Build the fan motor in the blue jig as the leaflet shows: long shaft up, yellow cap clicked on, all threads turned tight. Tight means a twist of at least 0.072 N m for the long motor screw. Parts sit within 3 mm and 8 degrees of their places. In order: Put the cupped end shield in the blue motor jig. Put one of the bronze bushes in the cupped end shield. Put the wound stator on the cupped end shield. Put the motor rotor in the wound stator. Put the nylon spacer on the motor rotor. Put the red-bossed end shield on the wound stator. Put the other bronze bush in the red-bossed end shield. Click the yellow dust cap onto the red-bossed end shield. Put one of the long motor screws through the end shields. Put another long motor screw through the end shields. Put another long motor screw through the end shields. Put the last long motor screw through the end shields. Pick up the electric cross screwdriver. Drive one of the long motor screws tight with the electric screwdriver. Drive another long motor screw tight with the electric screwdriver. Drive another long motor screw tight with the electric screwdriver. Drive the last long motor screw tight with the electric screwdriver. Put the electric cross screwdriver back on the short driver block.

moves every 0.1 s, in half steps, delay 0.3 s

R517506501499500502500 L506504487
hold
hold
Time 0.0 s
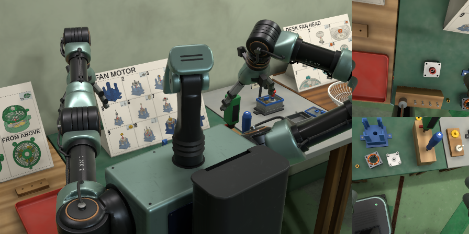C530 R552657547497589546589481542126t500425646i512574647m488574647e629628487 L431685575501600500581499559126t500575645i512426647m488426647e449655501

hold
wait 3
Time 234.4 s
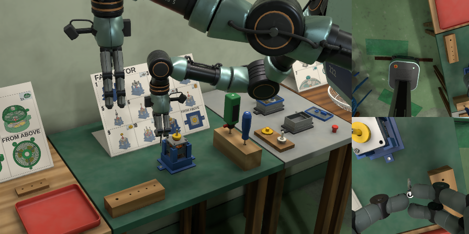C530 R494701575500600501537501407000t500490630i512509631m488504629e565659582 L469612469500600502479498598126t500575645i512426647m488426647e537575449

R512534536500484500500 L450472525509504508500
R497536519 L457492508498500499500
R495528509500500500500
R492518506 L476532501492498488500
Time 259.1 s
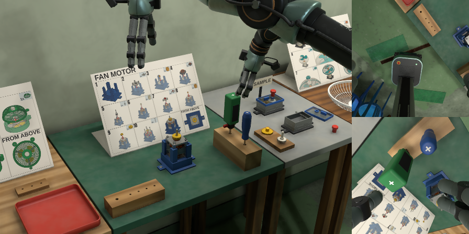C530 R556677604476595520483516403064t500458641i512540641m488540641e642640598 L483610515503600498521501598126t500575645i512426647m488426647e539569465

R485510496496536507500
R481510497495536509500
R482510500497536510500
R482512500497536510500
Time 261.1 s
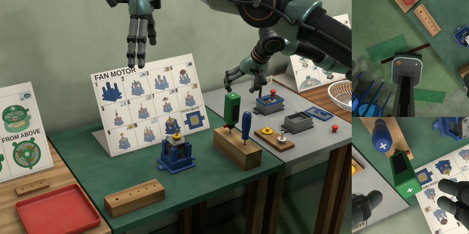C530 R555679604472589537404475488064t500458641i512540641m488540641e643650589 L483610514503600498521501598126t500575645i512426647m488426647e539568465

R490506494497532519500
R488506495497534519500
R488508495497534519500
R490508494496532520500
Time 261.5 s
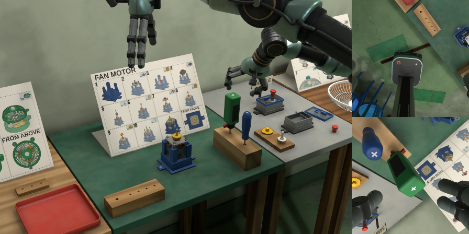C530 R556679604470586541408462512064t500458641i512540641m488540641e644652587 L483610514503600498521501598126t500575645i512426647m488426647e539568465

R490508494496532520500
R490508494496532520500
R490508494498532521500
R490508494496532523500
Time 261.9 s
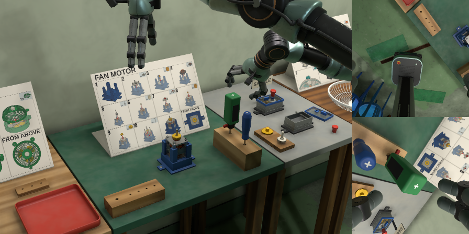C530 R556680604468583545420451535064t500458641i512540641m488540641e646654584 L483610514503600498521501598126t500575645i512426647m488426647e539568465

R490508494496532523500
R492508494496530523500
R492508494496530523500
R491508495496530523500
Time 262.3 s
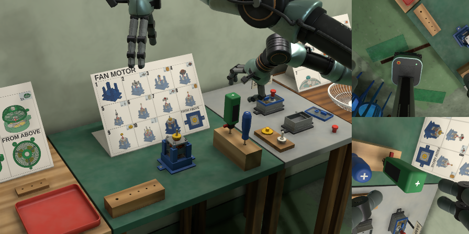C530 R557680604466580549439441553064t500458641i512540641m488540641e647657580 L483610514503600498521501598126t500575645i512426647m488426647e539568465

R490508494495530525500
R490510494496530526500
R492510494496528526500
R492510494496528526500
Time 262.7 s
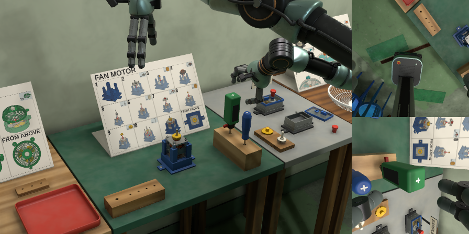C530 R557681604464576554463436567064t500458641i512540641m488540641e649659576 L483610514503600498521501598126t500575645i512426647m488426647e539569465

R492508494496528526500
R492510494495528527500
R494510495495528527500
R494512495495526527500
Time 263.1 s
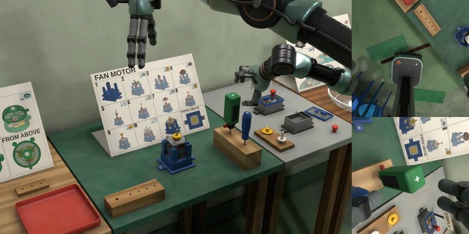C530 R557682604462571559493434575064t500458641i512540641m488540641e651662570 L483610514503600498521501598126t500575645i512426647m488426647e539569465

R494512495495526527500
R494512495495526527500 L489500504
R492510494495524530500
R494512495495524530500
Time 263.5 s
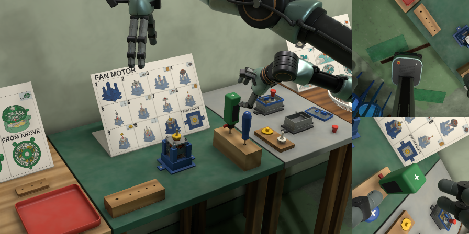C530 R557683604460566563517438576064t500458641i512540641m488540641e653664564 L483610514503600498521501598126t500575645i512426647m488426647e539569465

R494512495495524530500
R494514495495522530500
R494514495494522532500
R495516496494522532500
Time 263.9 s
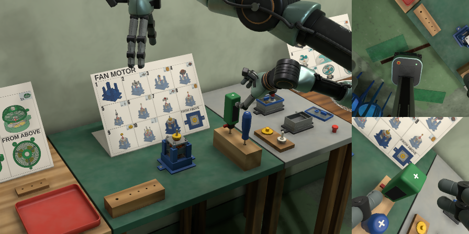C530 R557684604457560568543448574064t500458641i512540641m488540641e655666557 L483610514503600498521501598126t500575645i512426647m488426647e539570465

R494516498494520532500
R494516498494518532500
R494516498493520533500
R493518499493518533500
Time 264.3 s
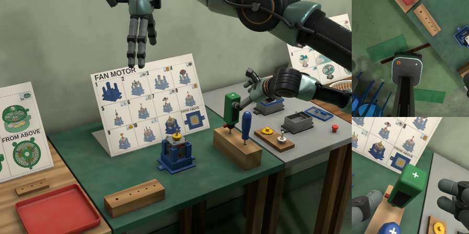C530 R557687604455552572566466567064t500458641i512540641m488540641e657667551 L483610514503600498521501598126t500575645i512426647m488426647e539570465

R491520498494518535500 L489502504
R491520498495516530500
R494522498495514527500
R494520498498510521500
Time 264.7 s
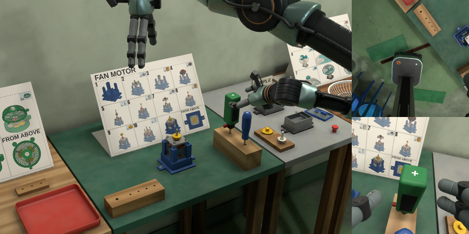C530 R556689605453546575579484559064t500458641i512540641m488540641e658667546 L483610514503600498521501598126t500575645i512426647m488426647e539570465

R494520498497506516500
R494514498499502510500
hold
hold
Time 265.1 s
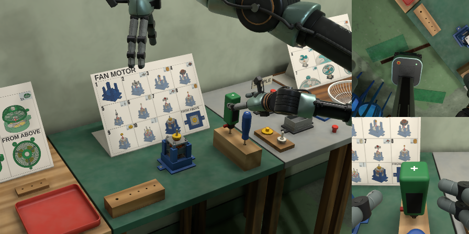C530 R555693605451540578584499553064t500458641i512540641m488540641e658668542 L483610514503600498521501598126t500575645i512426647m488426647e539570465

L489500504
hold
hold
hold
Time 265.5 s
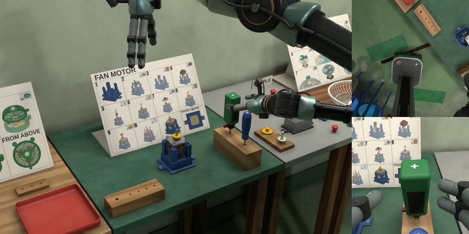C530 R555693605451539578585501553064t500458641i512540641m488540641e658668542 L483610514503600498521501598126t500575645i512426647m488426647e538571465

hold
L488500505502500501500
R497502495500502500500
R495502493
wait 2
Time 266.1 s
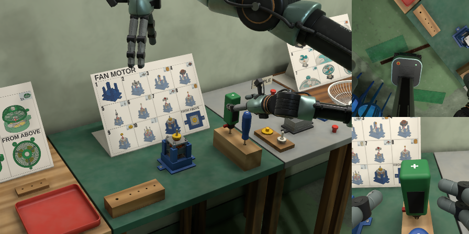C530 R555693605451539578585501553064t500458641i512540641m488540641e658668541 L483610514502600499521501598126t500575645i512426647m488426647e539569465

hold
R494510513500502497500
R491516529
R485518537500502497500
R480520536498502499500
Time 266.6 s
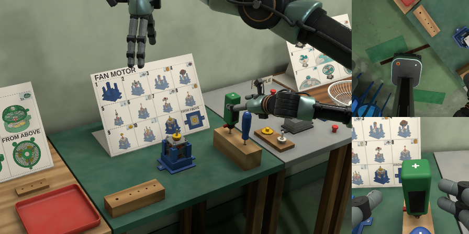C530 R555694606452540578585500552064t500458641i512540641m488540641e657668542 L483610514502600499521501598126t500575645i512426647m488426647e539569465

R480520530
R483516523
R488510511
hold
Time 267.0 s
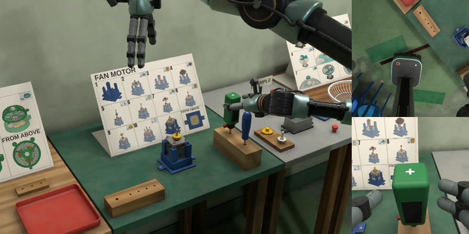C530 R553697613453541578586500552064t500458641i512540641m488540641e654668550 L483610514502600499521501598126t500575645i512426647m488426647e539569465

hold
hold
hold
L489502504
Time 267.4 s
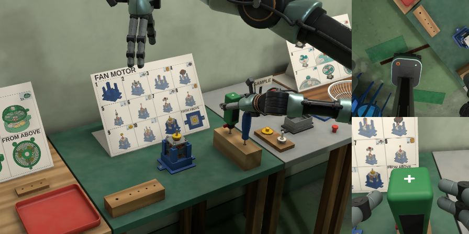C530 R551698615453541578586500551064t500458641i512540641m488540641e652668551 L483610514502600499521501598126t500575645i512426647m488426647e539569465

hold
hold
R497504497
hold
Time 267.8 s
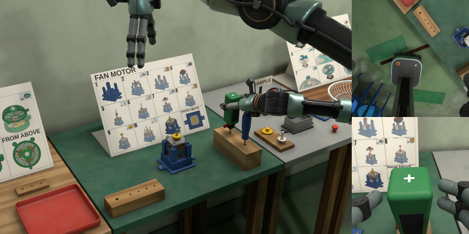C530 R551698615453541578586500552064t500458641i512540641m488540641e652668551 L483610514502600499521501598126t500575645i512426647m488426647e539569465

hold
Rt500505494i500495493m500495493
Rt500506493
Ri500496493m500496493
Ri500496494m500496494
Rt500500499i500495496m500496496
Rt500501498i500495497m500496497
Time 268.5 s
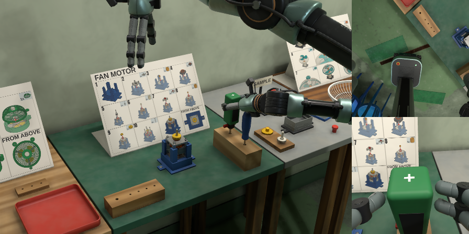C530 R551698615453541578586500552053t500464634i512534634m488534634e652668551 L483610514502600499521501598126t500575645i512426647m488426647e539569465

Rt500502497i500496499m500496499
Rt500503497i500495500m500495500
Rt500504498i500495500m500495500
Rt500504499i500495500m500495500
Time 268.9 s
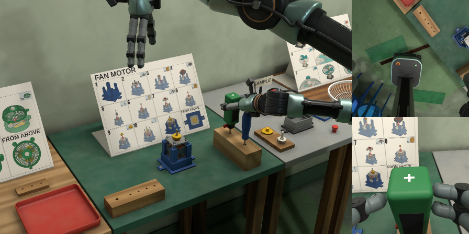C530 R551698615453541578586500552046t500466631i512529630m488529630e652668551 L483610514502600499521501598126t500575645i512426647m488426647e539569465

Ri500495500m500495500
Rt500503500i500499500m500499500
R494504498t500508498i500496498m500496498
Rt500513495i500492496m500492496
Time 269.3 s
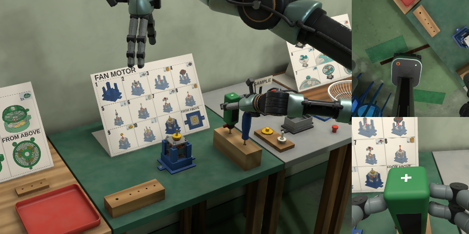C530 R551698615453541578586500552039t500469630i512525631m488525631e652668551 L483610514502600499521501598126t500575645i512426647m488426647e539569465

Rt500516493i500488494m500488494
Ri500488495m500488495
R497496497i500487495m500487495
R497482497
R497464497
R495450496
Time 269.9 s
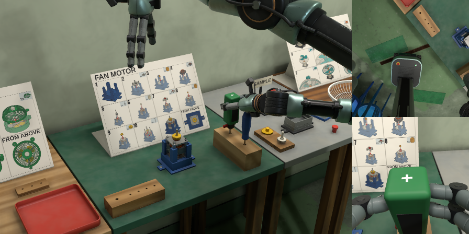C530 R551698615453541578586500551036t500472629i512525630m488525630e652668551 L483610514502600499521501598126t500575645i512426647m488426647e539569465

R497442495
R497442495
R495452496
R493462496
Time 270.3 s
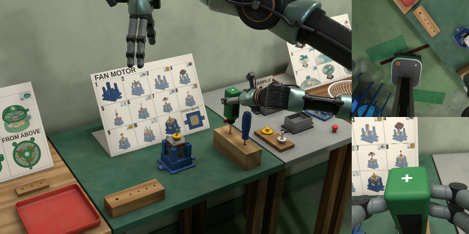C530 R551690615453541578586500552036t500472629i512525630m488525630e653667555 L483610514502600499521501598126t500575645i512426647m488426647e539569465

R494480495
R495492496
hold
hold
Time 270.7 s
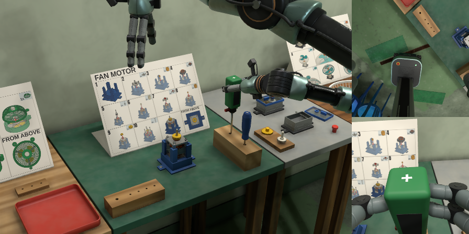C530 R551680615453541578586500552036t500472629i512525630m488525630e653666559 L483610514502600499521501598126t500575645i512426647m488426647e539569465

hold
hold
hold
R495502496
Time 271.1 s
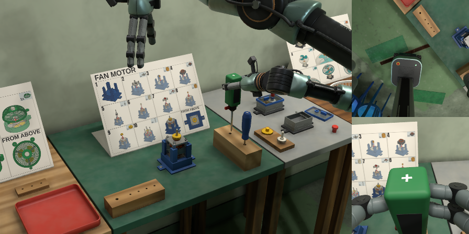C530 R551679615453541578586500552036t500472629i512525630m488525630e653666559 L483610514502600499521501598126t500575645i512426647m488426647e539569465

hold
hold
R482492487500496500500
R466482479498492499500
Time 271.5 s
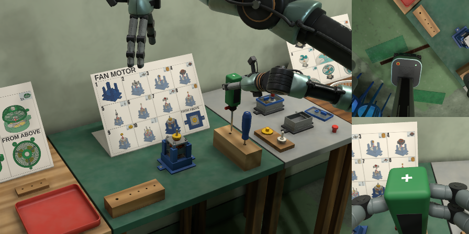C530 R551679615453541578586500552036t500472629i512525630m488525630e653666559 L483610514502600499521501598126t500575645i512426647m488426647e539569465

R446472468497486497500
R430464459497478497500
R416458450496472499500
R412460446496468499500
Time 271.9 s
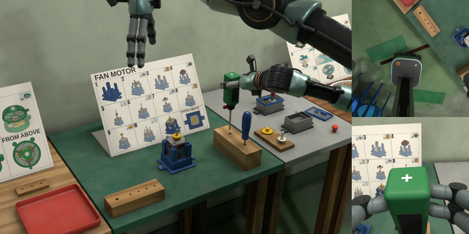C530 R547677613450542576584500555036t500472629i512525630m488525630e648668557 L483610514502600499521501598126t500575645i512426647m488426647e539569465

R409462447497464500500
R412470449500462503500
R421482454502462504500
R433496459502464507500
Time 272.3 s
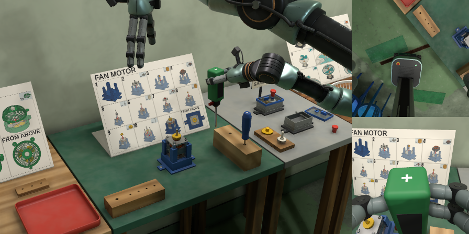C530 R530668603436545563570501571036t500472629i512525630m488525630e635670553 L483610514502600499521501598126t500575645i512426647m488426647e539569465

R446510468502470507500
R461522478502476507500
R479530488502486504500
R490534494
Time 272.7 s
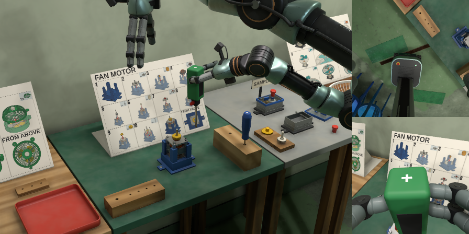C530 R513665593419541542547502588036t500472629i512525630m488525630e629671553 L482610514502600499521501598126t500575645i512426647m488426647e539569465

R495522496
R497510497
hold
hold
